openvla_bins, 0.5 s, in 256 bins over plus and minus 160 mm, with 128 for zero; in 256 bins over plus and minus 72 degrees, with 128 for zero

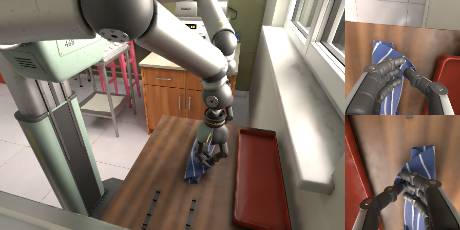R 121 142 691, 2 83 56, -96 -15 25, 5, tips 0 -8 143, 23 5 146, 0 15 148, -23 7 146. L 179 33 853, 2 83 55, 96 14 -24, 7, tips 0 11 143, 23 -5 146, 0 -13 147, -23 -7 146. Base. Camera 557, -2 -83 -55

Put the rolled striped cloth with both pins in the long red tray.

132 121 122 128 128 128 161 128 109 127 128 145 127 128 143 127 128 145 127 132 121 121 128 128 128 162 128 143 128 128 111 127 128 111 127 128 110 127 128 128 128
